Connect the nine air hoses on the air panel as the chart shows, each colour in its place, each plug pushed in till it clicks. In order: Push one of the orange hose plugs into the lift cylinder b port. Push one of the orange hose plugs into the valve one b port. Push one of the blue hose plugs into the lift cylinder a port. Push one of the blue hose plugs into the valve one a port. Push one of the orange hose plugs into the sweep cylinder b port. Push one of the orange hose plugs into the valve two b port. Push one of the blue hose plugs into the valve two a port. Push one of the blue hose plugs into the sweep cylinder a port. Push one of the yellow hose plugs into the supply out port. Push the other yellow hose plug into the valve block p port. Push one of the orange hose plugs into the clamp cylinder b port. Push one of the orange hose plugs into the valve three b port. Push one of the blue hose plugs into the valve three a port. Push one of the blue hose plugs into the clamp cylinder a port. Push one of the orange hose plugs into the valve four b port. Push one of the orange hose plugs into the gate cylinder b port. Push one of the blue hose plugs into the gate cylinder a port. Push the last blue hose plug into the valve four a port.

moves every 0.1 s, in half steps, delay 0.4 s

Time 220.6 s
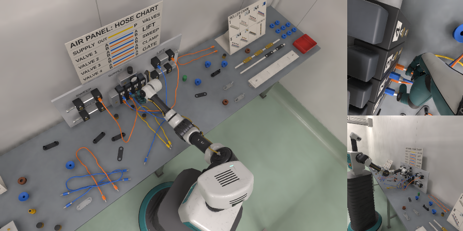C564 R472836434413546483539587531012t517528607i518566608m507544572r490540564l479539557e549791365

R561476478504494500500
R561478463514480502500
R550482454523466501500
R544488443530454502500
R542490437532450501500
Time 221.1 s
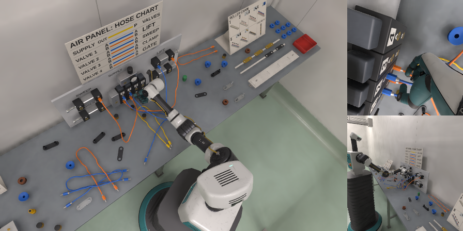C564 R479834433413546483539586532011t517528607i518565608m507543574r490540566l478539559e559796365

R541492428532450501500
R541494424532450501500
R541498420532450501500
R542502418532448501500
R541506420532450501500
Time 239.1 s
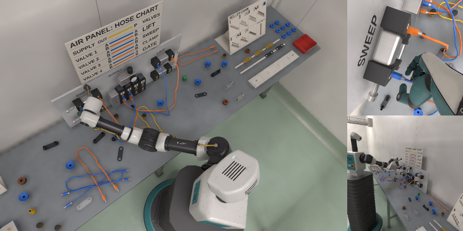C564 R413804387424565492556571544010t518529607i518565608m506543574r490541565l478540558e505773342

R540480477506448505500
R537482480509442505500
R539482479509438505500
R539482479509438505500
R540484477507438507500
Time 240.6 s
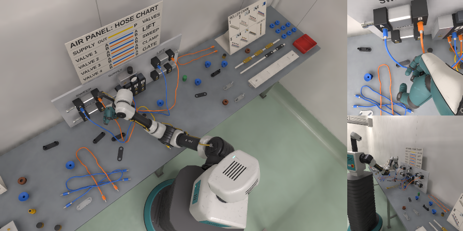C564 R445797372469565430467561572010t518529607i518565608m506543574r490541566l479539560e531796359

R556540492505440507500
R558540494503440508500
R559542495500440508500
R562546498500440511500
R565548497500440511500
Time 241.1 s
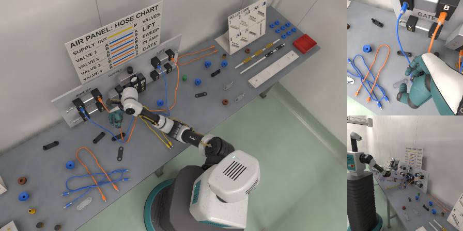C564 R461806369506568427430555546010t518529607i518565608m506543574r490541566l479539560e542798367

R568548497499442513500
R571548497498440514500
R574548500496442516500
R575548501496442516500
R575548501495442517500
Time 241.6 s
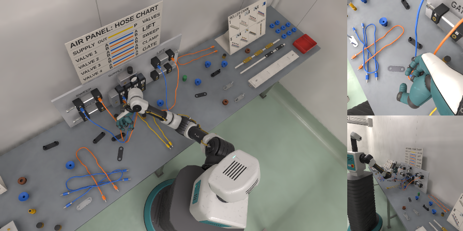C564 R477818369534570437412547506010t518529607i518565608m506543574r490541566l479539560e553799374

R578548501495442520500
R581546501495442520500
R584546501495442520500
R584546501492442520500
R582546502491444522500
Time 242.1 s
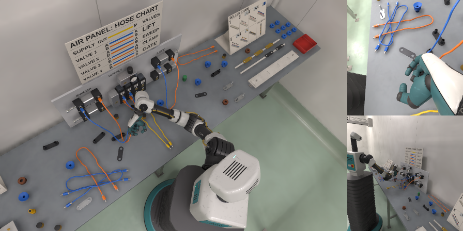C564 R495831371549575455414534461010t518529607i518565608m506543574r490541566l479539560e566798378

R579546503491444522500
R577544503490446523500
R568540500490448523500
R552536499491454524500
R534530499492462523500
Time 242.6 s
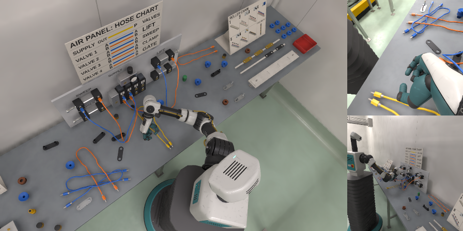C564 R513841372552581473434518427010t518529607i518565608m506543574r490541566l479539560e578797381

R520524499494470521500
R510514498495480514500
R504504498499490507500
hold
hold
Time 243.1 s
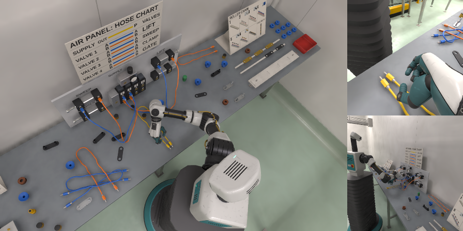C564 R524850373544589484462502408010t518529607i518565608m506543574r490541566l479539560e584797380

R500498497500500500500
hold
R503506494500508500500t500503499i500497499m500500499r500500499l500500499
R507516490500518500500t500500499i500499500m500501500r500499500l500501500
R512522487500524500500t500504498i500496498m500501499r500500499l500500499
R515526487500526500500t500499500i500500501m500500501r500500501l500500501
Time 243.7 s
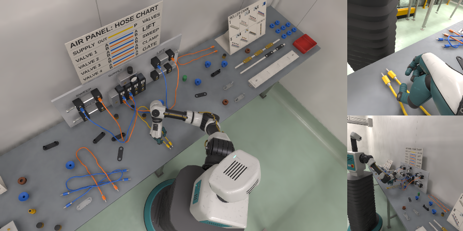C564 R525851373541590485466500406010t518529607i518565608m506543574r490541566l479539560e585797380

R515526487500526500500t500503499i500497499m501500500r500500499l500500499
R512524487500522500500t500499501i500501501m500500501r500500501l500500501
R508524491500514500500
R504526493
R500524494
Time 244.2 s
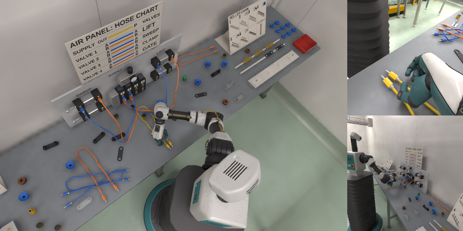C564 R528857370538590478450500413007t518531605i518563608m506543574r490540566l479539559e592794381

R498518496
hold
hold
R501502499t499499501
Rt498499501
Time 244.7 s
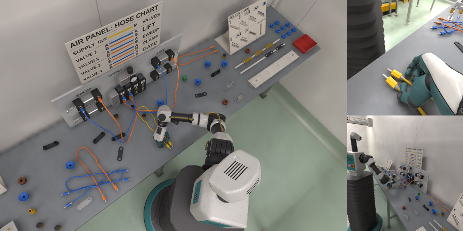C564 R529863369537590476445500417008t519531606i518564608m506544574r490540566l479539560e593796379

hold
hold
Rt498504501i500495500
Rt499504501
Ri500495500
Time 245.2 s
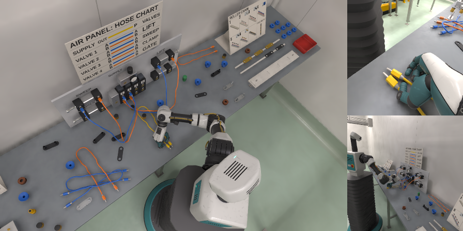C564 R529863369537590476445500417008t519531606i518564608m506544574r490540566l479539560e593797379

Rt499499500i501495500
Rt499498500i501495500
Ri501495500
Ri501495500
Ri501495499
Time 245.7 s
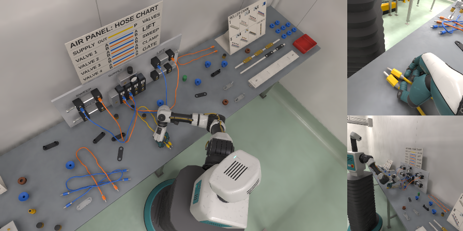C564 R529863369537590476445501417003t519533606i518559608m506543574r490540566l479539560e593797379

Ri501495499
Ri500495499
Rt499502500i500498499l500500499
Rt500508497i501493495m500500498r500500497l500500498
Rt500514495i502489492m500500497l501500497
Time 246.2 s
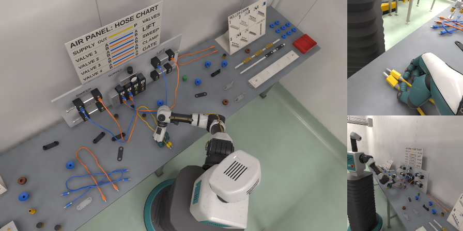C564 R529863369537590476445500417001t519531606i520552608m506544574r490540566l479539560e593797379

Rt500514494i502487491r500500497
Rt500510495i502490493m500500497r500500497l501501497
Rt499507497i501492495m500500497r500500497
Rt499508497m500500497r500500497l500500498
Ri501491494m500500497r500501498l500500498
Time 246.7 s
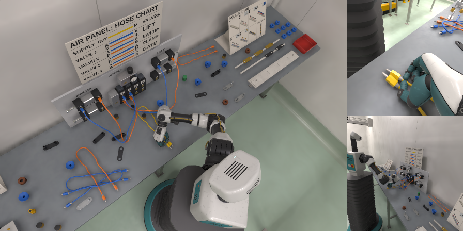C564 R529863369537590476445500417000t519535606i520550608m506544571r490540564l479539557e593797379

Rt500509496i501490493m500500497
Rt500510495r499501498
Ri502489492m500501498l500501499
Rt500508496i502491494r499501499
R500500497t499505498i501494496m500500501r500501500
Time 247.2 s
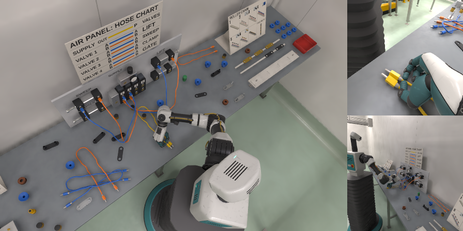C564 R529863369537590476445500417000t519535606i520550608m506544566r491541560l479540554e593797379

R500494497t499504499i501495497m500499502r500500501l500500501
R500484497m500499503r500500502l501499502
R500472497m500500503r500499502
R499460499t499504498
R499452499t499505498i501494496m500500501
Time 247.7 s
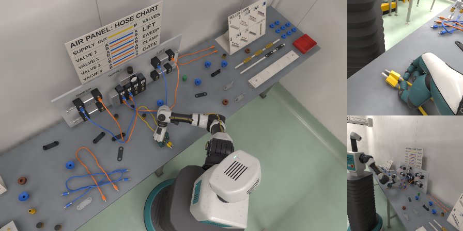C564 R529863369537590476445500417000t519535606i519551608m506544567r490542559l478541554e593796379

R499450499t500506497i502493495m500501498r500501498l500501499
R500464497m500500497l500501498
Ri502492495m500500497r500501497
R500496497500500500500m500500497r500501497l500501498
Rl500501498
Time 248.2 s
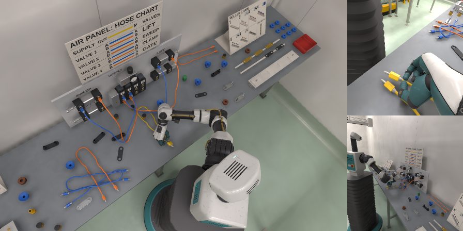C564 R529853369537590476445500417000t519535606i519551608m506544567r490541560l479540555e596789385

Rm500501498
R493494499503506497500r500501499
R483486498507514490500m500501499l500500499
R470474497512524484500
R460466496516532480500
R452460496519542479500
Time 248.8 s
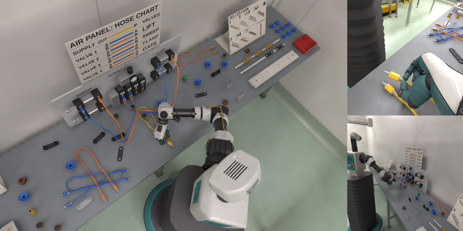C564 R529853369537590476445500417000t519535606i519550608m506544564r490542557l478542552e596787386

R445456495519548479500t500507497
R442452492518554481500
R440448491515556481500
R442448490512558484500t500508496i502491494
R442446490508558486500t500510495i502490493
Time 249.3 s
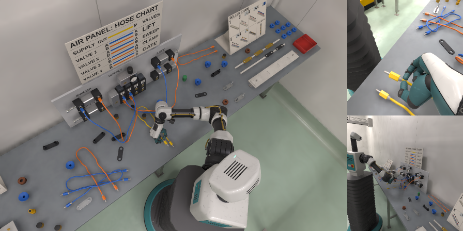C564 R521846369543587476427518434000t519535606i519550608m506545563r490543556l478542551e593787387

R443448491505560486500t500511494i502489492
R446450491501560484500t500510495i502490493
R449454491495560485500t500508496i502491494r500500499
R450456495494558483500t499507497i501492495
R450460498489558482500
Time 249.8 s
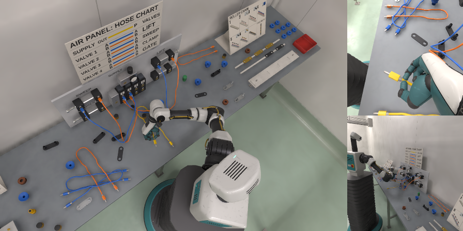C564 R505833367541583463409536480000t519535606i520550608m506545563r490543556l478542551e588790386

R448462503488558481500
R444464511487556482500
R438462519487556482500
R436460528488558483500
R432456538491558486500
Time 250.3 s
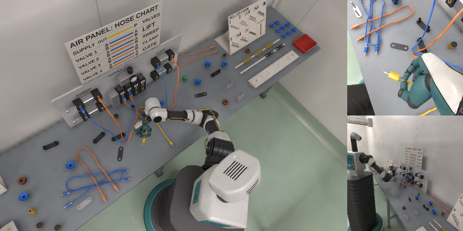C564 R494824365530576443414547518000t519535607i520550609m506545563r490543556l478542551e579795382

R437458545492558488500
R444458549493560490500
R455464551493560490500
R467468554495560490500
R479474555495560490500
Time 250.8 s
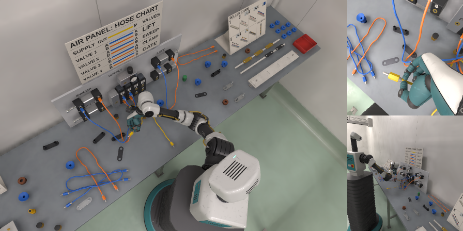C564 R477813372505566425440562551000t519535607i520550609m506545563r490543556l478542551e564797379

R489478553497560492500
R498482552497560492500
R505484554497562492500
R511488553497562492500
R516490553497560492500
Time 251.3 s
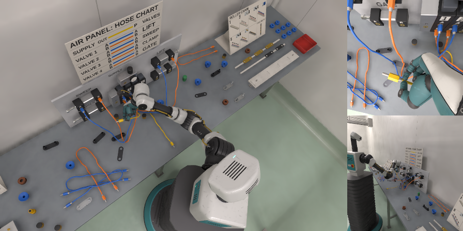C564 R468807384476563426472568568000t519535607i520550609m506545563r490543556l478542551e558794380

R520490552498560493500
R523490551498560496500
R525490553500562497500
R526490554500562497500
R523490551499558499500
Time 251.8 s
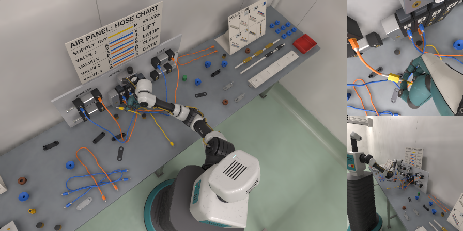C564 R469805400445564447516571569000t519535607i520550609m506545563r490543556l478542551e562791384

R519490550500552500500
R512492546501544501500
R502496545501536501500
R496498534500524500500
R495498517
